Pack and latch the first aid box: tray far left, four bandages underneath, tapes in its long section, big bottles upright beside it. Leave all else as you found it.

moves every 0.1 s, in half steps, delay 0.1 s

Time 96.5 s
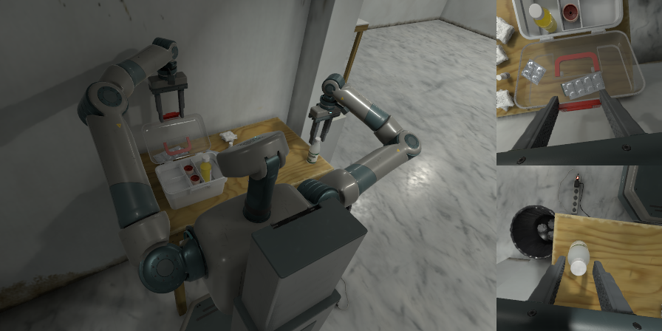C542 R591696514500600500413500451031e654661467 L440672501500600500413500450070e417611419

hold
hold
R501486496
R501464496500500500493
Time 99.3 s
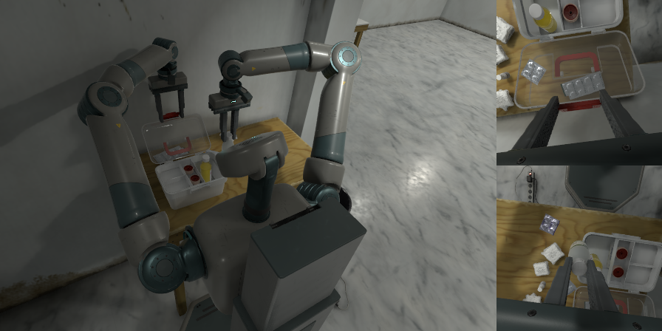C542 R494664464501600500413501451025e580592478 L440672501500600500413500450070e417610419

R432498464
R462498479
hold
hold
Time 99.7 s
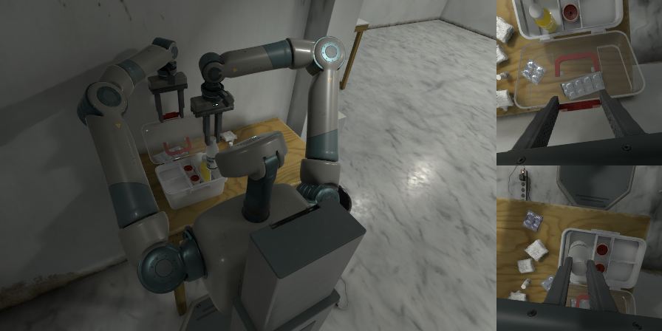C542 R483664459500600500413500451025e566589476 L440672501500600500413500450070e417610419

hold
hold
hold
R502498499
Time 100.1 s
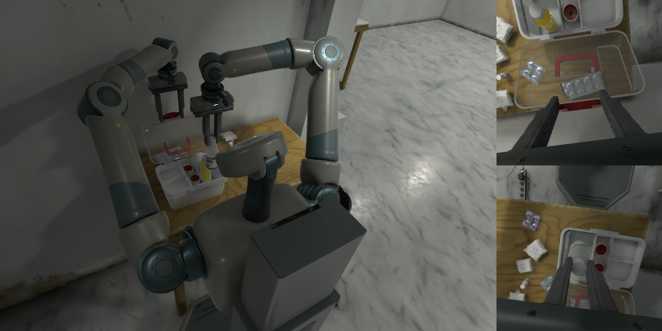C542 R483664459500600500413500451025e566589476 L440672501500600500413500450070e417610419

R502500499
hold
hold
hold
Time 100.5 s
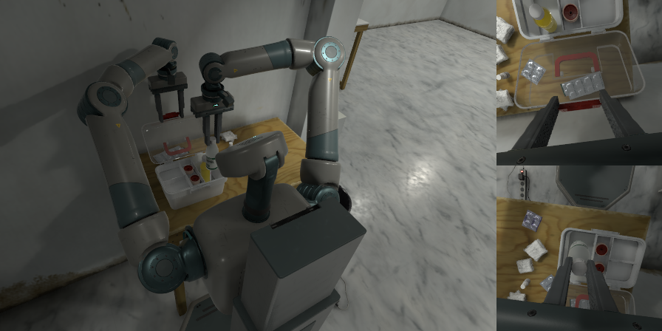C542 R483664459500600500413500451025e566589476 L440672501500600500413500450070e417610419

R500530498
R499564498502498500500e484518517
R499596498e478526526
R499608498e473528529
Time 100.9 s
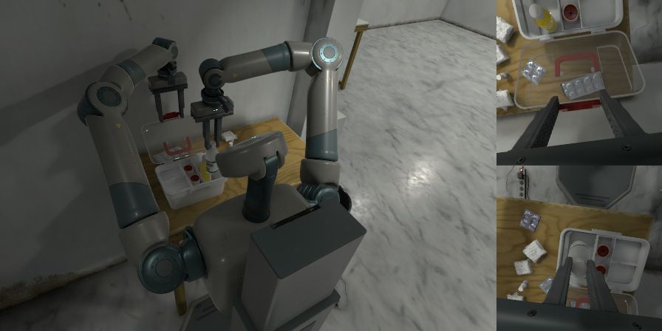C542 R483671459500600500413500450025e565590477 L440672501500600500413500450070e417610419

R501608496500500500500e470532532
R501602496e468532530
R503584497e472528524
R500562498e479522518
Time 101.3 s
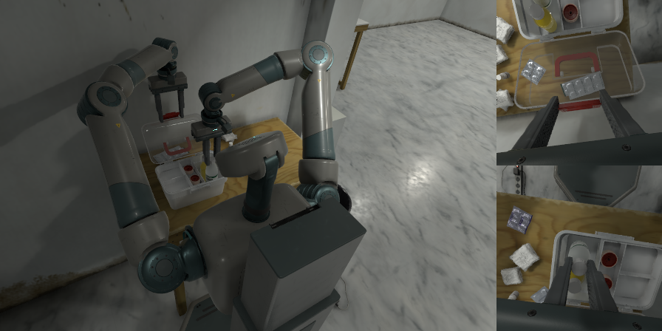C542 R483689459500600500413500450025e560595481 L440672501500600500413500450070e417610419

R500534498
hold
hold
hold
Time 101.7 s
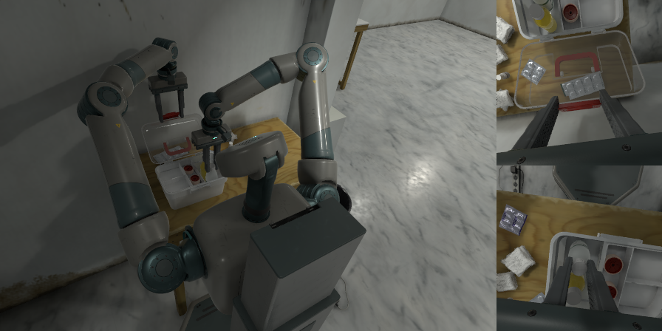C542 R483696459500600500413500450025e558597483 L440672501500600500413500450070e417610419

R500498498500500500523 L511474478502500500500
R500494498 L525450456503500503500
R502468499 L539428429505500503500
R510442500 L549424411505500503500e493434433
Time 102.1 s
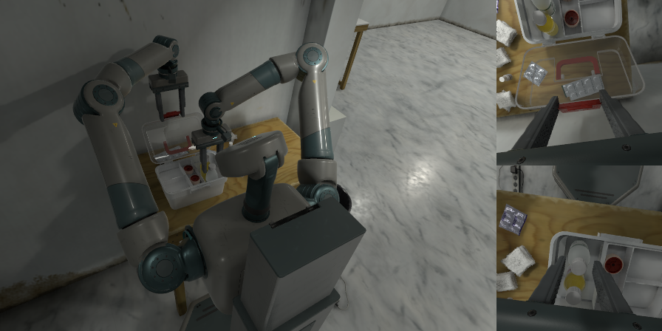C542 R483695459500600500413500450048e558597483 L443666496499600502413500450070e416605414

R537438517 L557432398505500503500e492434426
R566452536 L562448391503500503500e493438424
R592474554 L565468388503500503500e489446425
R602488565 L566486386503500503500e490452428
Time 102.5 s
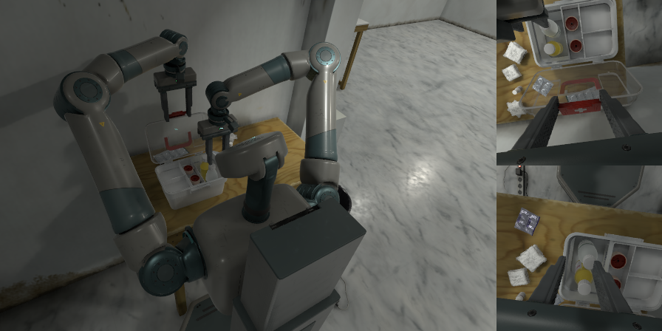C542 R489686462500600500413500450048e566596483 L451657481497600506414500450070e414596403

R593496577 L566506384503500503500e491460432
R576498589 L566524386503500503500e494466437
R540498604 L563544389503500503500e498474448
R504500614 L559562397503500503500e501478459
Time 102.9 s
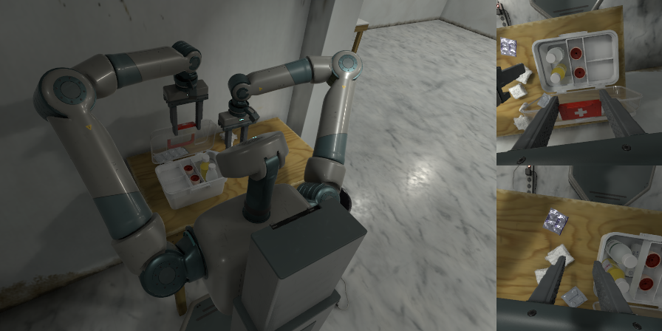C542 R504685476499600500413499450048e586602486 L462658462495599509414500450070e413588390

R471500614 L553576404503500503500e504484472
R449500613 L547588412503500503500e509486486
R436500606 L542600424503500503500e516490502
R430502597 L536608434503500503500e522494513
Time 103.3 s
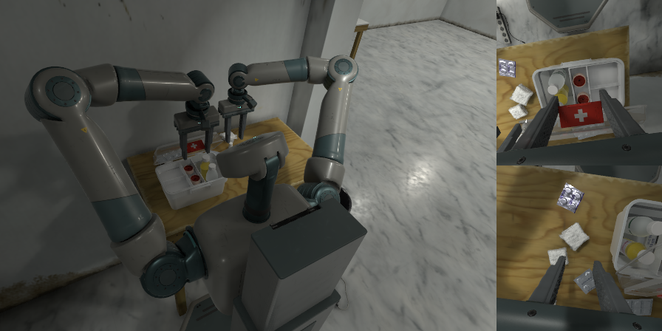C542 R501686495500600499413499450048e586608490 L471671446493599512414500450070e413584384

R428506563 L526602449e525498524
R432510529 L519590461502500500500
R450508503 L515576471502500500500
R472504496 L512570474
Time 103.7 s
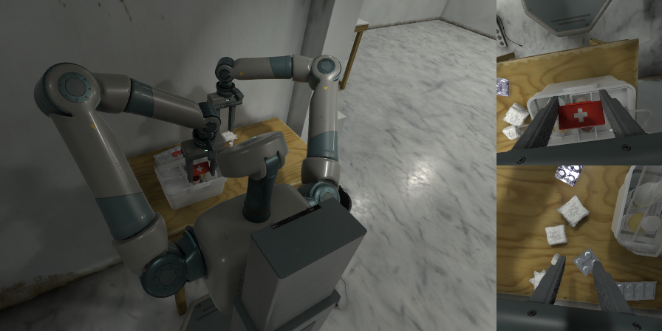C542 R489687506500600499413500450048e574610494 L476688438492599514413500450070e418583386

L510564482
L507558487
L504538493
hold
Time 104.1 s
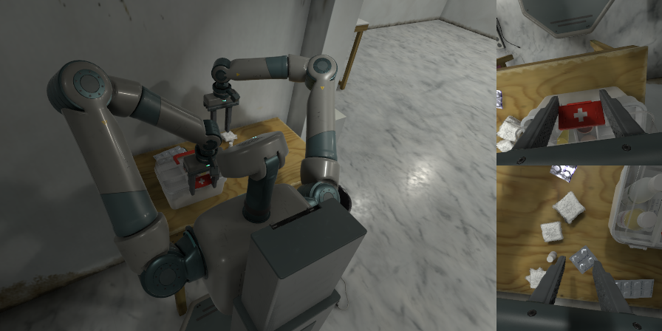C542 R487687506500600500413500450048e571610494 L478700435492599515413500450070e422584392

hold
hold
hold
hold
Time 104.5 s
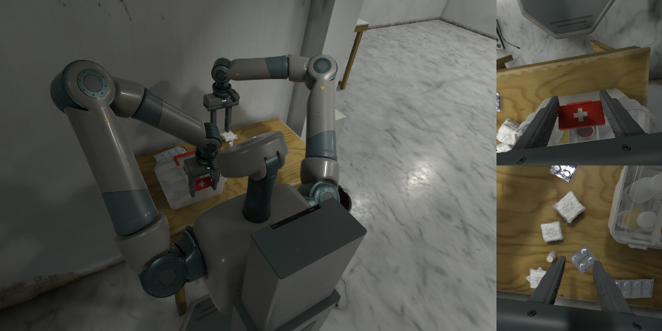C542 R487687506500600500413500450048e571610494 L478700435492599515413500450070e422584393

R476498480500500500496 L500500498500500500512
R449498462e446488492 L500498498
R419498440e417482487 L505484487
R405498431e404482482 L510468474
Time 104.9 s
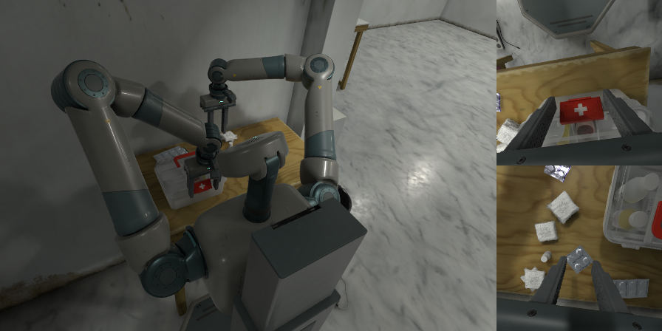C542 R483687502500600500413500450044e568609494 L478700435492599514413500450082e422584393

R398500425e396488480 L516456465
R398506425e394494477 L516456465
R402522426e394504479 L512470476
R405536431e398512480 L505484487
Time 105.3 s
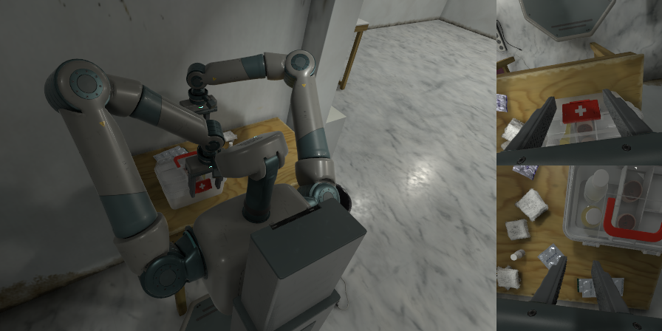C542 R466688490500600500413500450044e551606490 L480694430492599515413500450082e423581388

R421542441
R437538454 L500498498
R464524471
hold
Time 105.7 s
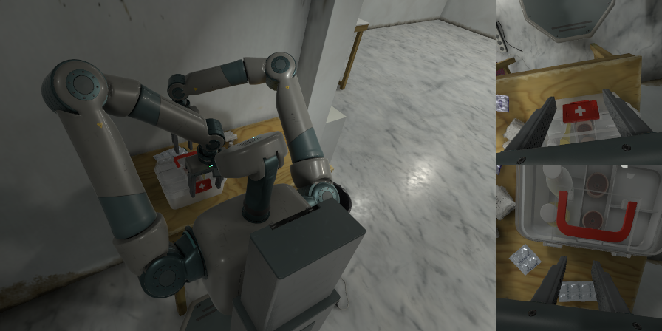C542 R452695481501600500413501450044e534609486 L480693429492599515413500450082e423580386

R497502495
hold
hold
hold
R503516497 L500500498502500500460
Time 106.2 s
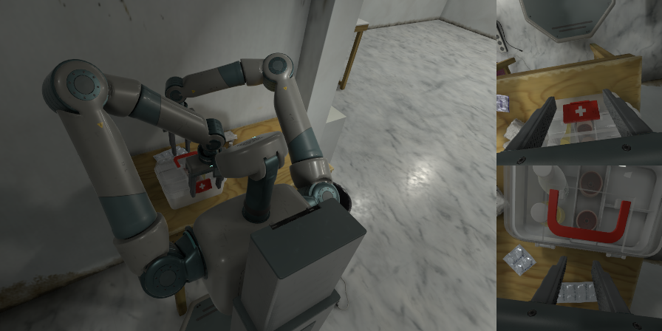C542 R451696480500600500413500450044e534609486 L480693429492599515413500450082e423580386

R504534491 L502504500502500500460
R508538483500498500500 L499514506501498502473
R511528480 L497526512
R510512484 L494532517
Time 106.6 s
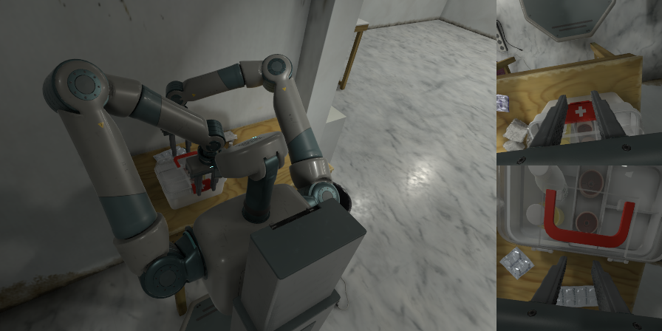C542 R452700479500600500413500450044e533610487 L480693429492598515413500450040e423580386

L491534521e505512530
L488530524
R501498496 L486526525
R504498493 L486518525
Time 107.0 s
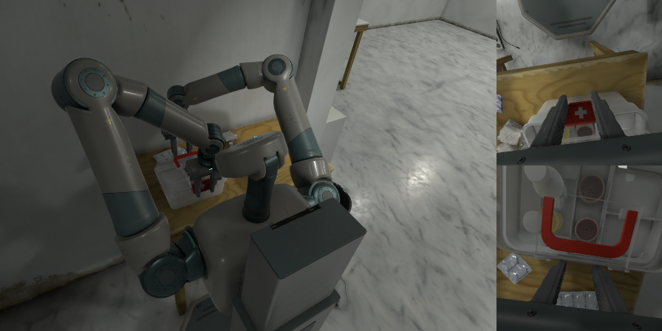C542 R453702477500600500414500449044e534610488 L479699433491598515414500449040e425582391

R508498485e499494496 L484510525
R510498482e501492494 L484504523
R514498475 L484500525502498500500
R517500469 L484498525
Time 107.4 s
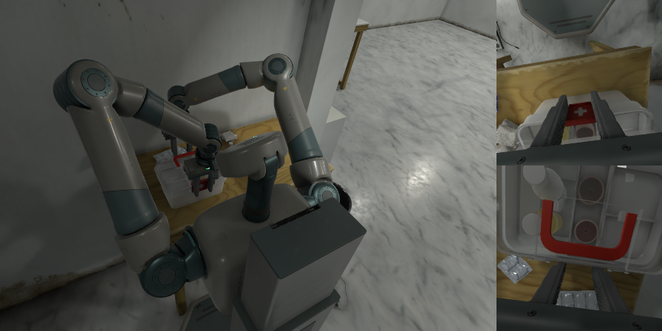C542 R453702477499600501414500450044e534609487 L477702436492599514414500450041e423584394

R518502467 L483496529
R518504465 L483496531
R516506467 L483496529
R512506476 L487496522
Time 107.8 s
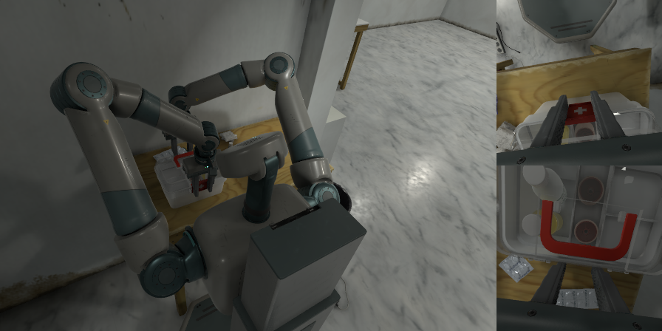C542 R453701477498600504413500450044e535608486 L477702436494599510413500450041e420587395

R506508485 L493496513
R501506496 L500496502
R495500505 L504492491
R490478516 L511472480
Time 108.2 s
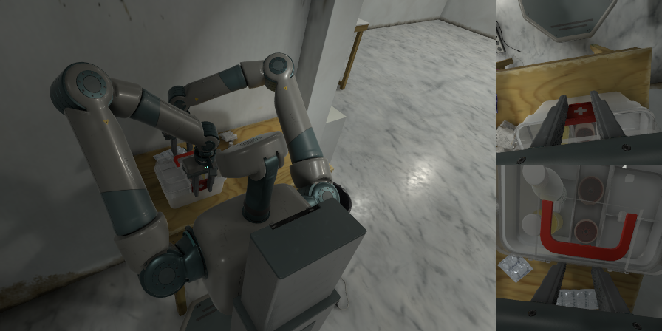C542 R453702477499600502414500450044e534609487 L477702436493599512414500449040e421586395

R483448529e491498496 L514444475
R483414527e495482485 L512408482
R487392520e499470477 L503384495e479478433
R491392512e501470478 L500384502e475484441
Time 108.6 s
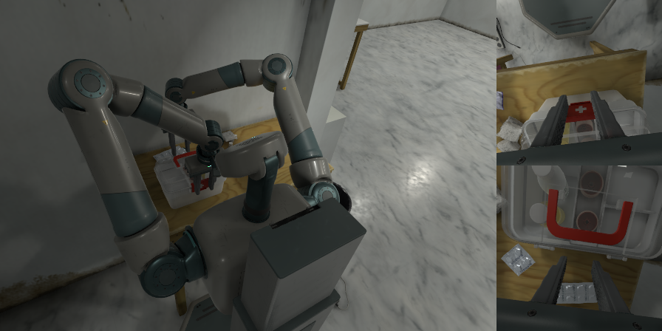C542 R450695481500600500414500449044e533609486 L479695433491598515414500449040e423582389

R494408509e498476481 L497400503e480490454
R497442505 L500436502
hold
L500490500
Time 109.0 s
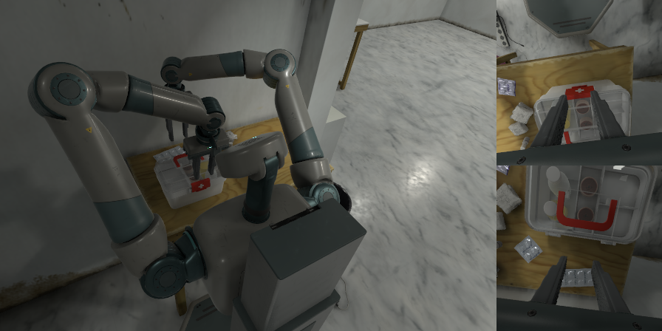C542 R449679483500600500414500449044e534604483 L478677434491598515414500449040e419579379

hold
hold
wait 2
R502498499
L502500499
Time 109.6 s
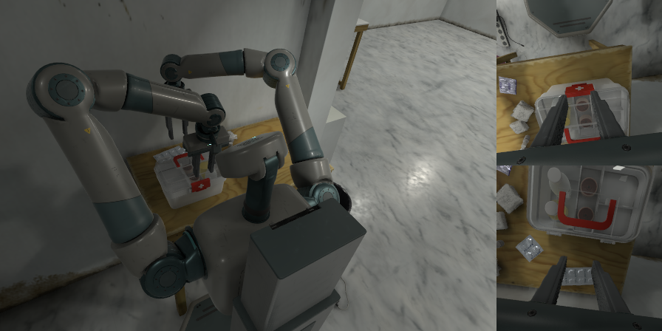C542 R449678483500600500414500449044e534604483 L478676434491598515414500449040e419579379

hold
L502500499
hold
R500498498
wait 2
R525482514500500500540 L475482484500500500540
R552464531500500500540 L450464468500500500540
R581444548500500500540e576484516 L421444451500500500540
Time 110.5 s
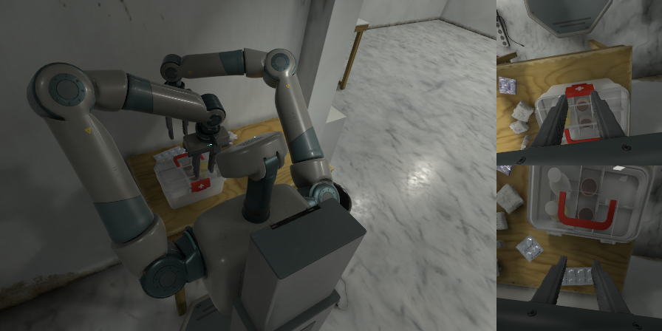C542 R450678484500600500414500449045e534604483 L478676433491598515414500449045e419579379

R591436552500500500540e585482514 L413438443500500500540e408530411
R587438549500500500540e578484510 L417440444500500502540e407542423
R572450542500500500513e562492508 L429452453500500502513
R547468527500500498500 L453470471
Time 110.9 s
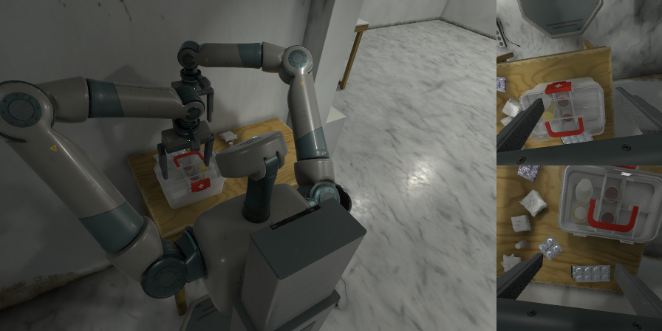C542 R463668492499600500414499449125e549601485 L464666425492598515414501449125e404583364

hold
R510494502 L495494495
hold
hold
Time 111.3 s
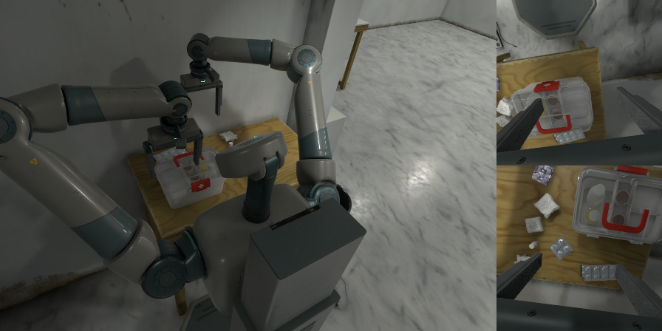C542 R469664495500600500414500449128e554600485 L458663422491598515414500449128e398586359

hold
hold
hold
hold
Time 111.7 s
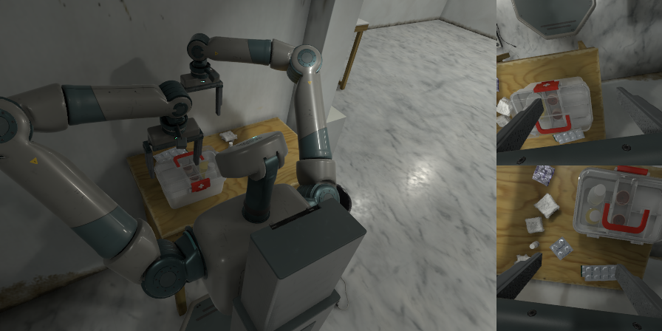C542 R469664495500600500414500449128e554600485 L458663422491598515414500449128e398586359

hold
hold
hold
hold
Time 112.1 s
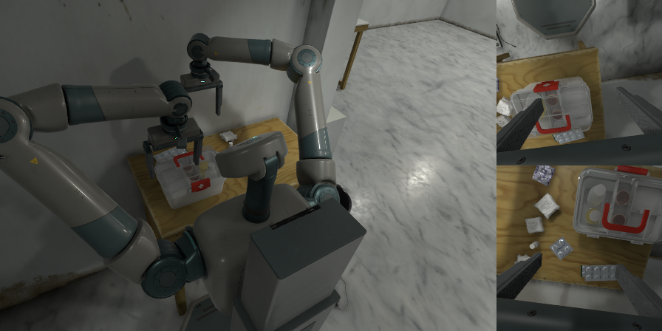C542 R469664495500600500414500449128e554600485 L458663422491598515414500449128e398586359

done
